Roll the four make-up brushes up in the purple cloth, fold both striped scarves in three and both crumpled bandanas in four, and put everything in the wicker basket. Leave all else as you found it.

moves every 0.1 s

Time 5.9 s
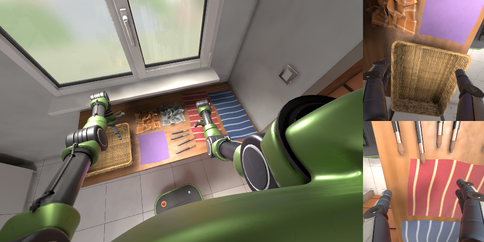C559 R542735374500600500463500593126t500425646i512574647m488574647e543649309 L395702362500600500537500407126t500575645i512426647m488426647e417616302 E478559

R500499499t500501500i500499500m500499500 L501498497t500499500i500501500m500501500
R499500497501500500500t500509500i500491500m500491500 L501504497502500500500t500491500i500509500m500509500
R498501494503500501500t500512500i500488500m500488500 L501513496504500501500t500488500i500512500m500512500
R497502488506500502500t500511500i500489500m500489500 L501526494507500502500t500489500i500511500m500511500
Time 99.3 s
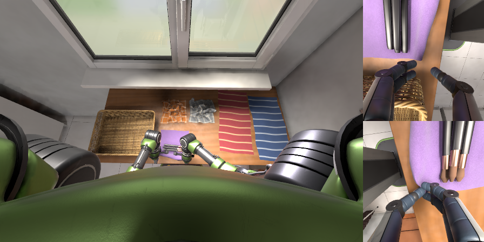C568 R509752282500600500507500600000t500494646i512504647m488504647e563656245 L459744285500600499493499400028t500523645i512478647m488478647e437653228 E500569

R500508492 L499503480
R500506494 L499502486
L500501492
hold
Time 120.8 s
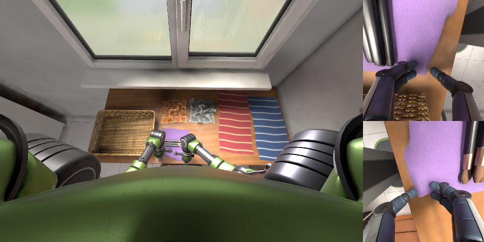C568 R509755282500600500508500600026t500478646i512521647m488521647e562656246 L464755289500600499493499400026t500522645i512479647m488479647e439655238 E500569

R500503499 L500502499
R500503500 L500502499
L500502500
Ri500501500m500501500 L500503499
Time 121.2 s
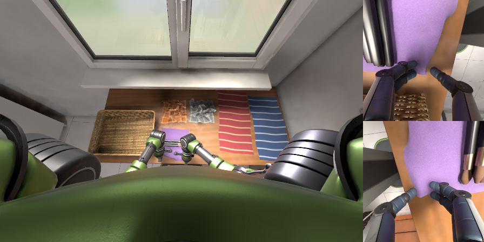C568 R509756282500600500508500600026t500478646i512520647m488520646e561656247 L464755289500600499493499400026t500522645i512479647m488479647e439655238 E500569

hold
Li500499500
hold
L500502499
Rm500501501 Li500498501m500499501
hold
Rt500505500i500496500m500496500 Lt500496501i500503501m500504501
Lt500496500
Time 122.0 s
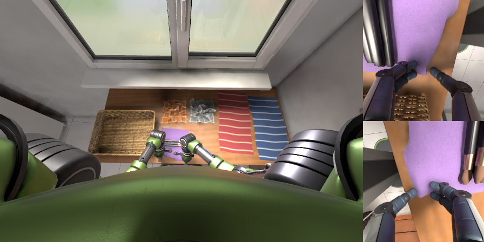C568 R508756283500600500508500600025t500478646i512520646m488520646e561656247 L464755289500600500493500400024t500521645i512480646m488480646e439655238 E500569

R501502499i500496500m500496500 Lt500495500i500504500m500504500
Rt500505500i500496500m500496500 Lt500494500i500505500m500505500
Rt500505500i500496500m500496500 Li500505500m500505500
R501502500500500500500t500505500i500496500m500496500 Lt500495500i500504500
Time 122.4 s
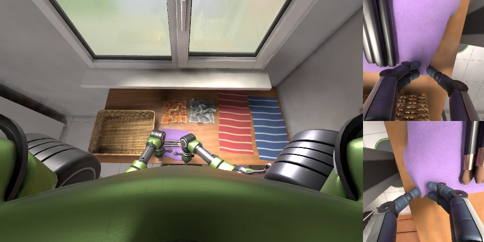C568 R509755282500600500508500600014t500484646i512515646m488515646e561656247 L464755289500600500493500400012t500515646i512486646m488486646e439655238 E500569

Rt500505500i500496500m500496500 Lt500494500i500504500m500505500
Rt500505500i500496500m500496500 Li500505500m500505500
Rt500505500i500496500m500496500 Lt500494499
Rt500505500i500495500m500496500 Lt500494500i500505500m500505500
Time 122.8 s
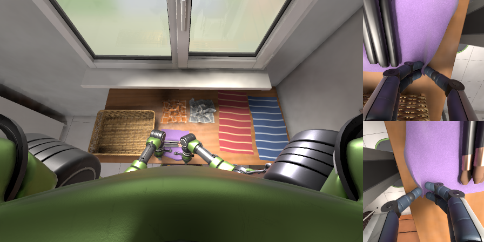C568 R509755282500600499507501600005t500488646i512510646m488510646e561656247 L464755289500600499493499400002t500509645i512491646m488490646e439655239 E500569

Rt500505500i500495500m500496500 Lt500495500i500504500m500505500
Rt500505500i500495500m500496500 Lt500495500i500504500
Rt500506500i500495500m500496500 L500502499t500498499i500505500m500506500
R501503500t500506500i500495500m500496500 Li500506500
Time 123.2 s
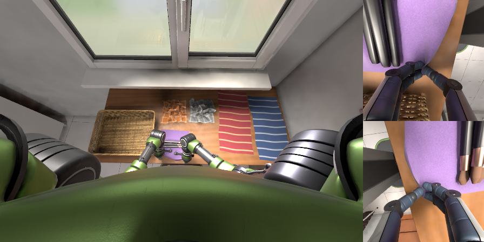C568 R509755283500600499508501600000t500492646i512506647m488507647e561656247 L464755290500600499493500400000t500509647i512492647m488493648e439655239 E500569

Rt500507499i500494499m500495500 Lt500497499i500502499m500502499
R501503500t500503499i500494499m500494500 Lt500488495i500507496m500507496
Rm500493499 Lt500480490i500512493m500513493
R501502500t500512495i500491496m500493496 Lt500476487i500517492m500517492
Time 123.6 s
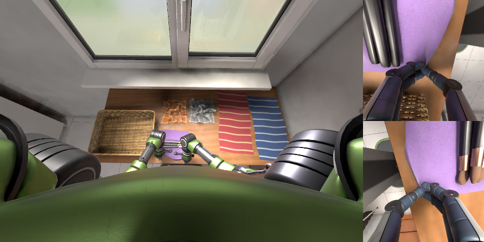C568 R509755283500600500508500600000t500491647i512504648m488505648e561656247 L464755289500600499493499400000t500506645i512494646m488495646e439655238 E500569

Rt500520490i500486493m500487493 L500501500m500516492
Rt500526485i500482490m500483490
Rt500525486m500483491 Lt500479488
R500502500 L500502500
hold
R501503500
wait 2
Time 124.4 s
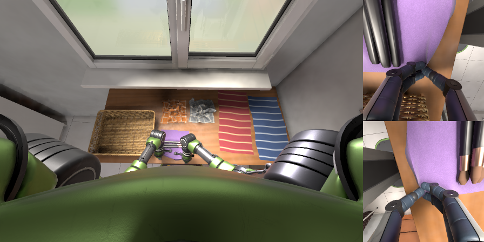C568 R509755282500600500507500600000t500494646i512503647m488504647e561656247 L464756289500600499493499400000t500505645i512495646m488496646e439655239 E500569

R501502500
hold
hold
R501503500
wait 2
R501500501 L500501500
R501497501 L500498500
R501492503 L499494501
R500487504501499500500 L499491502501499501500
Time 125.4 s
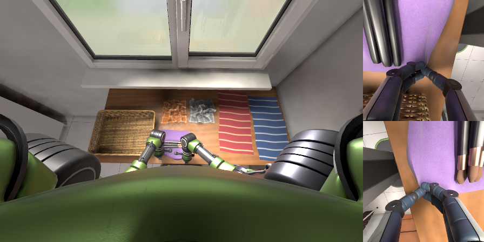C569 R509754283500600500508500600000t500494646i512503647m488504647e562656246 L464754289500600499493499400000t500505645i512495646m488496646e439655238 E500569

R500484506 L500489504
R500484507501498500500 L500488504
R500484508 L500489505501499500500
R500485510 L500490506
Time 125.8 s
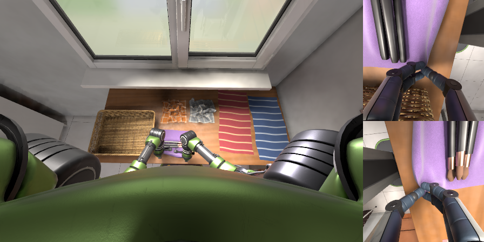C568 R509749285500600501506499600000t500494646i512503647m488504647e562656245 L464751291500600500494500400000t500505645i512495646m488496646e439655237 E500569

R500485512501500499500 L500491508501500500500
R500486514 L500491509
R500488515 L500492510501500500500
R500490516501500500500 L500493510501500500500
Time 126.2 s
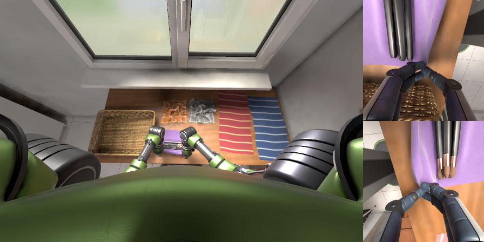C569 R509744290500600501506499600000t500494646i512503647m488504647e561656246 L464748294500600501494501400000t500505645i512495646m488496646e439655237 E500569

R500491517 L500493510
R501492517 L500494510
R501494518 L501495511
R500496518 L501496512
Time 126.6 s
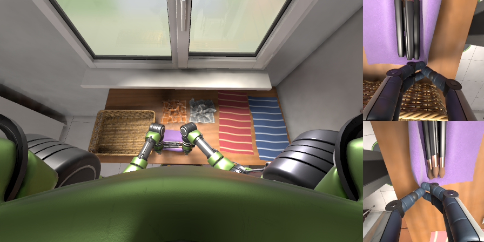C568 R509741296500600502506498600000t500494646i512503647m488504647e559656248 L464746297500600502494502400000t500505645i512495646m488496646e440655239 E500569

R500497519 L500497512
R500499518 L500498511
R500501518499500500500 L500500511499500500500
R500503516 L501500510
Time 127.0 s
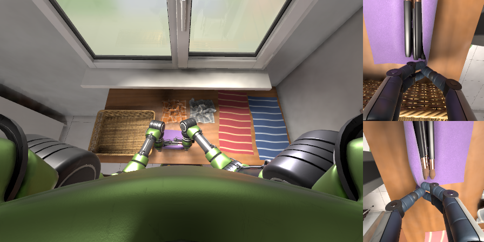C569 R509741303500600501506499600000t500494646i512503647m488504647e556656252 L464745302500600501494501400000t500505645i512495646m488496646e441656243 E500569

R501503513 L500500508
R500503510 L500500505
L500500503
hold
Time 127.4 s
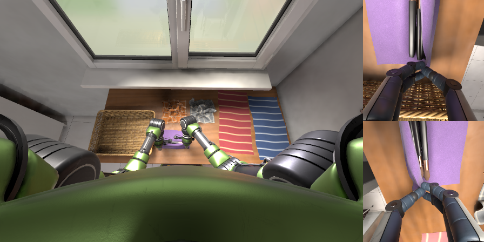C569 R509742306500600501506499600000t500494646i512503647m488504647e554656255 L464745304500600501494501400000t500505645i512495646m488496646e442656245 E500569

hold
hold
R500501501499500500500 L500500500499500500500
R500501503 L500500501
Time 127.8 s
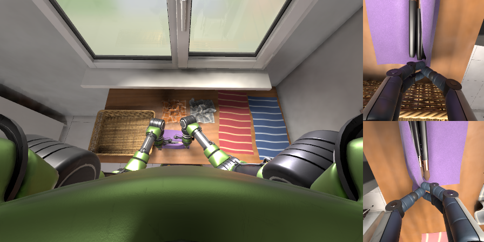C569 R509742307500600500506500600000t500494646i512503647m488504647e553656256 L464746304500600500494500400000t500505645i512495646m488496646e442656246 E500569

R500502506498500500500 L501501503498500500500
R500504507497500500500 L501501504
R500505509496500500500 L501502504498500500500
R500506509496500500500 L500502504498500500500
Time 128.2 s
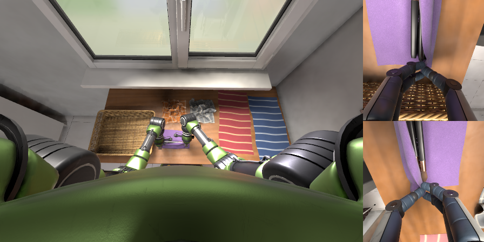C569 R509744309500600497506503600000t500494646i512503647m488504647e551656260 L464746306500600498494498400000t500505645i512495646m488496646e443656248 E500569

R500506509497500500500 L500502504497500500500
R500507508497500500500 L500502504
R500508508497500500500 L501503504498500500500
R501508506497500500500 L500503503498500500500
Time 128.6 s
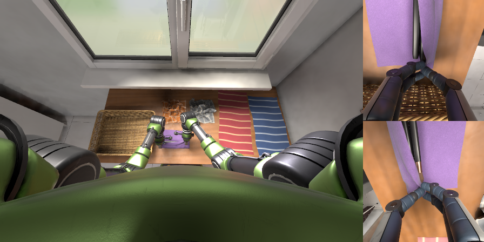C569 R509746312500600493506507600000t500494646i512503647m488504647e548655265 L464747307500600495494495400000t500505645i512495646m488496646e444656251 E500569

R500507505497500500500 L500502502498500500500
R500505503 L500501501
R500503502
hold
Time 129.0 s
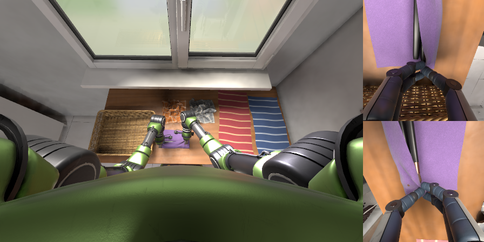C569 R509748313500600490506510599000t500494646i512503647m488504647e546655269 L464748308500600494494494400000t500505645i512495646m488496646e445656253 E500569

hold
hold
Lt500482490i500513494m500512494
Lt500495495i500502497m500502497
Lt500509499i500491500m500490500
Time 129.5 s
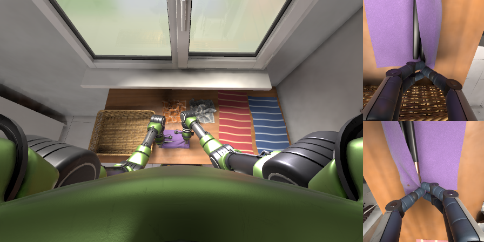C569 R509749314500600490506510599000t500494646i512503647m488504647e546654269 L464748308500600494494494400000t500506644i512494645m488495645e445656253 E500569

Lt500515501i500487501m500486501
Lt500516502i500485502m500484502
Lt500509501i500492501m500491501
Lt500503500i500497500m500497500
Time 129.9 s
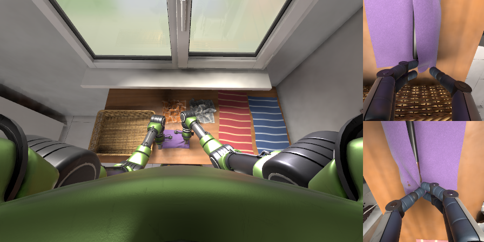C569 R509749314500600490506510599000t500494646i512503647m488504647e546655269 L464748308500600494494494400023t500521645i512481647m488480647e445656253 E500569

hold
Lt500499500
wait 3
L500498500
L500497501501500500500
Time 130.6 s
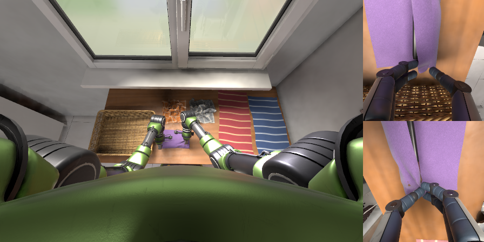C569 R509749314500600490506510599000t500494646i512503647m488504647e546655269 L464748308500600494494494400022t500520645i512481647m488480646e445656253 E500569

L500495501502500500500
L499493501503500500500
L499492501504500500500
L499492502504500500500
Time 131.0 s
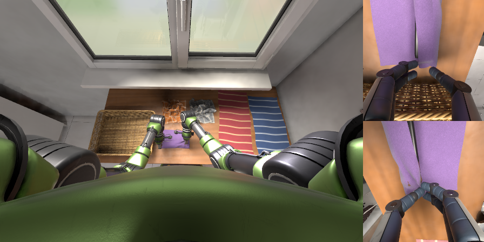C569 R509749313500600490506510599000t500494646i512503647m488504647e546655269 L464746308500600496494496400022t500520645i512481647m488480646e444656251 E500569

L499493501504500500500
L499495501
hold
L500498500
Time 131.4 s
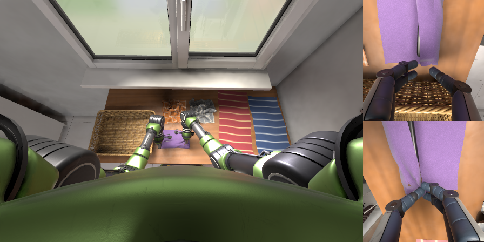C569 R509749314500600490506510599000t500494646i512503647m488504647e546654269 L463744309500600500494500400022t500520645i512481647m488480646e444656249 E500569

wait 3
Rt500520489i500485492m500486493
Rt500507494i500497496m500497496
Rt500492498i500511499m500510499
Rt500486500i500515500m500514500
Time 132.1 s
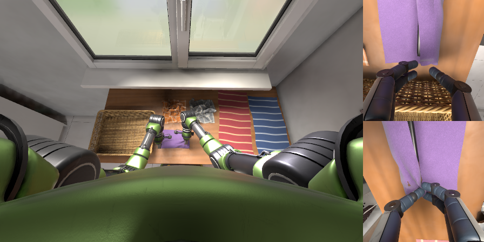C569 R509749314500600490506510599000t500493644i512505646m488506645e546654269 L463744309500600500494500400022t500520645i512481647m488480646e444656249 E500569

Rt500484501i500516501m500515501
Rt500491501i500509501m500509501
Rt500497500i500503500m500503500
Rt500501500
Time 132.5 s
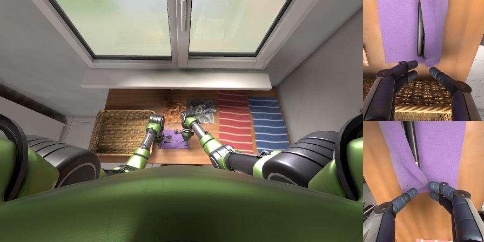C569 R509749314500600490506510599023t500479645i512519647m488519646e546654269 L463744309500600500494500400022t500520645i512481647m488480646e444656249 E500569

hold
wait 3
Rt500498500i500501500m500501500 L500499499501500500500t500501500i500499500m500499500
R500497501502500500500i500502500m500502500 L501497496503500500500t500507500i500493500m500494500
R501494503504500500500 L502495493505499500500
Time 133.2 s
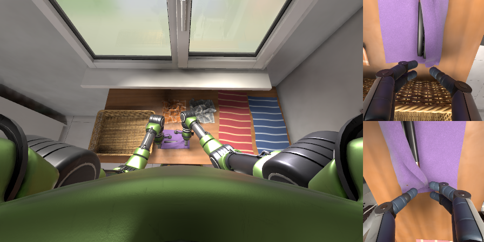C569 R509748314500600491506509599024t500479645i512520647m488520646e546655269 L463743309500600501494501400026t500522645i512479647m488479646e443656248 E500569

R502490506507500500500 L505493490508498500500m500495500
R503489509509499500500 L508493488511498500500
R503490517507498500500 L515496487512498500500
R503492523504497500500 L522499489512498499500
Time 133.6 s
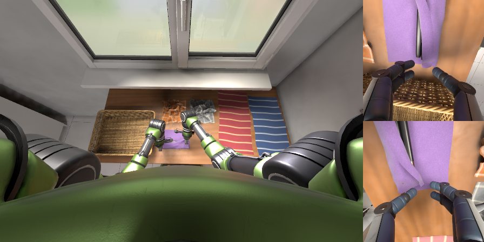C569 R510745317500600499505501600026t500478645i512521647m488521646e548655266 L466742306500599512496512401036t500527645i512474647m488474646e440655240 E500569

R502494528501496500500 L527502492511497499500
R501497530500496500500 L528505495510497499500
R501500529 L524508497
R501503526 L519510498
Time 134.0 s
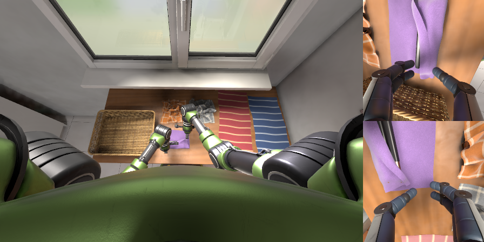C569 R510744326500600500501500600026t500478645i512521647m488521646e545653274 L474743304499597523499523403036t500527645i512474647m488474646e436655238 E500569

R501505520 L513510499
R501505514 L509509499
R500503507
R500501503 L502503500
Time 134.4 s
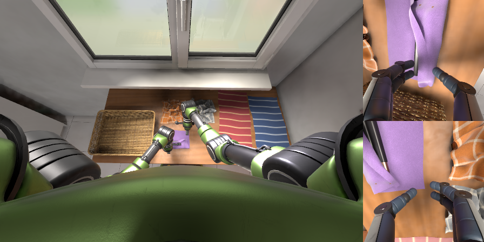C569 R510746333500600500500500600026t500478645i512521647m488521646e542651280 L478746304500597524500524403036t500527645i512474647m488474646e437655240 E500569

hold
hold
hold
hold
L501499502
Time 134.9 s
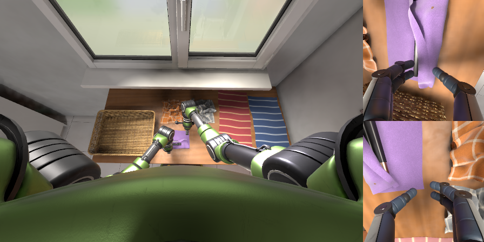C569 R510746333500600500501500600026t500478645i512521647m488521646e542651281 L479747304500597524499524403036t500527645i512474647m488474646e437655240 E500569

L502499505
L503499507
L502499508
L501499508
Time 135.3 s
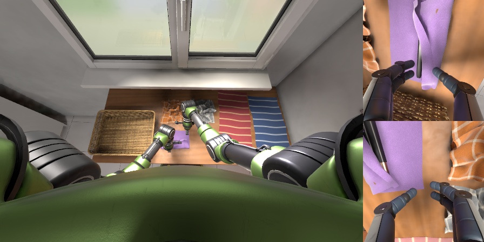C569 R510746333500600500501500600026t500478645i512521647m488521646e542651281 L479746307500597524499524403036t500527645i512474647m488474646e438655242 E500569

L501499509
L501499509
L501498509
L500499508
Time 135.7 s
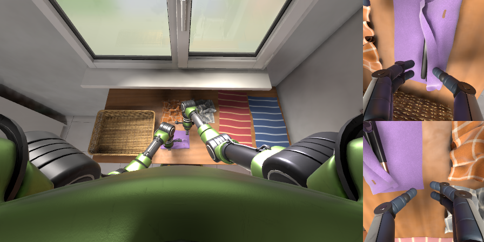C569 R510746333500600500501500600026t500478645i512521647m488521646e542651281 L479746310500597524499524403036t500527645i512474647m488474646e440656244 E500569

L500499508
L500500508
L500500508
L500501508
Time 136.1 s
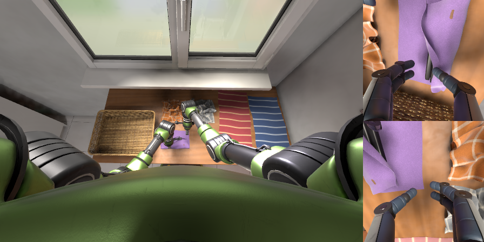C569 R510746333500600500501500600026t500478645i512521647m488521646e542651281 L479746313500597524500524403036t500527645i512474647m488474646e441656246 E500569

L500502508
L501503508
L501504507
hold
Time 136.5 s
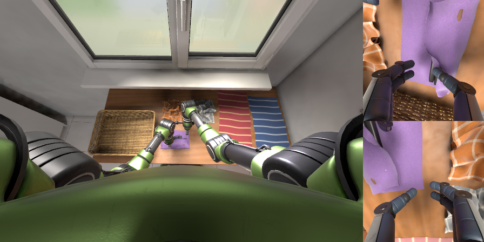C569 R510746333500600500501500600026t500478645i512521647m488521646e542651281 L480747316500597524499524403036t500527645i512474647m488474646e443656249 E500569

L500501502
hold
hold
L500500499
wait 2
L500501502
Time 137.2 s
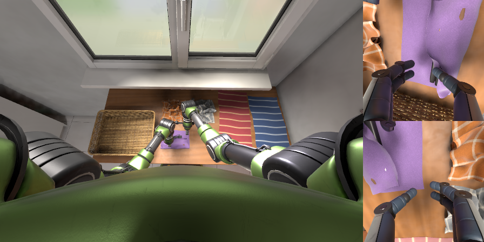C569 R510746333500600500501500600026t500478645i512521647m488521646e542651281 L479748316500597524499524403036t500527645i512474647m488474646e443656249 E500569

L500502505
L500502507
L501502507
L500503506
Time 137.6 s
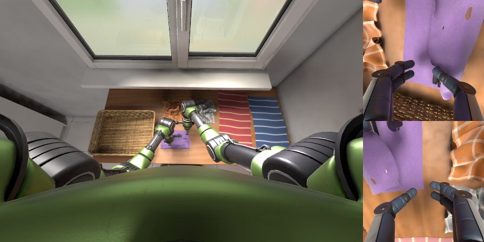C569 R510746333500600500501500600026t500478645i512521647m488521646e542651281 L479748318500597524500524403036t500527645i512474647m488474646e444656251 E500569

L500504506
L500504507
L501504507
L500504506
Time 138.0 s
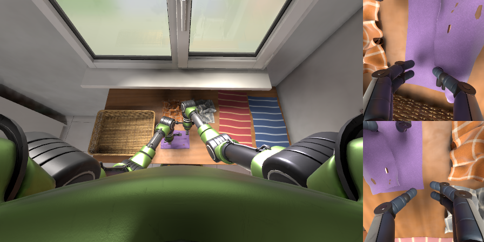C569 R510746333500600500501500600026t500478645i512521647m488521646e542651281 L480750321500597524499524403036t500527645i512474647m488474646e445656254 E500569

L500505506
L500505506
L501505506
hold
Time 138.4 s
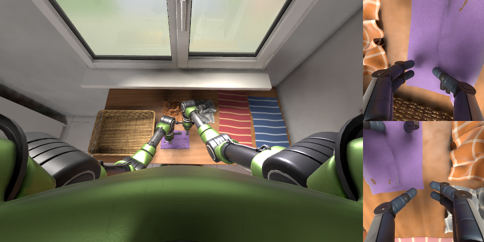C569 R510746333500600500501500600026t500478645i512521647m488521646e542651281 L479752323500597524499524403036t500527645i512474647m488474646e447656257 E500569

L500501501
hold
hold
hold
L500495501
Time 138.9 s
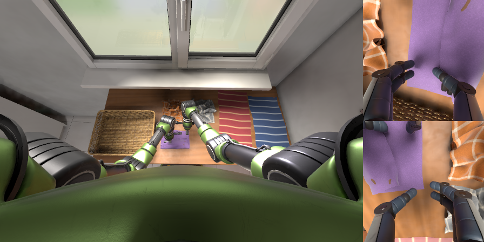C569 R510746333500600500501500600026t500478645i512521647m488521646e542651281 L479752324500597524499524403036t500527645i512474647m488474646e447656257 E500569

L500489503
L499482503501500500500
L497476501502500500500
L494471494503500500500
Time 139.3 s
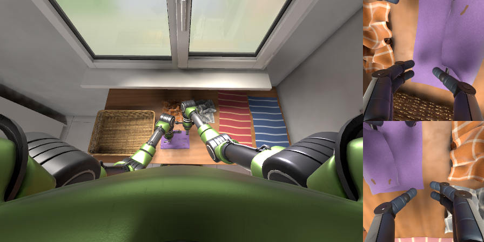C569 R510746333500600500501500600026t500478645i512521647m488521646e542651281 L479746325500597525499525403036t500527645i512474647m488474646e446656255 E500569

L491468487505500500500
L489473480505500500500
L487481475505500500500
L486490470
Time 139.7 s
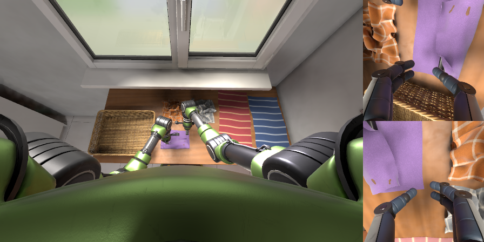C569 R510746333500600500501500600026t500478645i512521647m488521646e542651281 L476738320500595530499530405036t500527645i512474647m488474646e441656244 E500569

L486496467
L486499465
L486501465
L487505469499500501500
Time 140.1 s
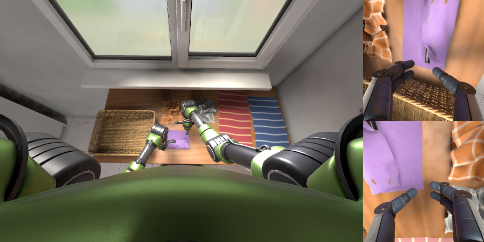C569 R510746333500600500501500600026t500478645i512521647m488521646e542651281 L470737307500595531499531405036t500527645i512474647m488474646e435654233 E500569

L489511474497500500500
L492519483496500500500
L495524490495500500500
L498523499496500500500
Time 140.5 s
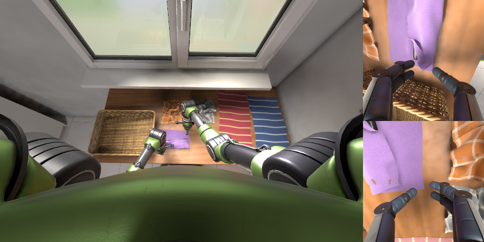C569 R510746334500600500501500600026t500478645i512521647m488521646e542651281 L467744302500596527499527404036t500527645i512474647m488474646e435653230 E500569

L499517504497500500500
L500509505
hold
L500501500
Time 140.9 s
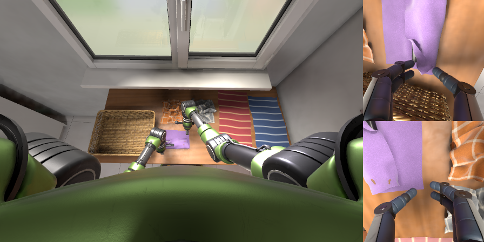C569 R510746333500600500501500600026t500478645i512521647m488521646e542651281 L467747303500597525499525403036t500527645i512474647m488474646e437654233 E500569

hold
hold
hold
L501499504
L501498509
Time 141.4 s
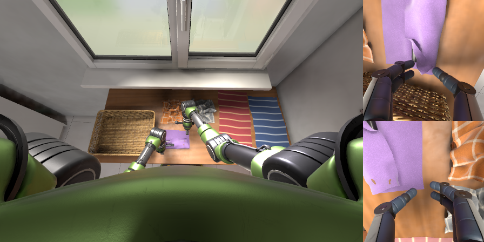C569 R510746333500600500501500600026t500478645i512521647m488521646e542651281 L467748303500597525499525403036t500527645i512474647m488474646e437654234 E500569

L500497513
L500497514
L500497515
L501497515
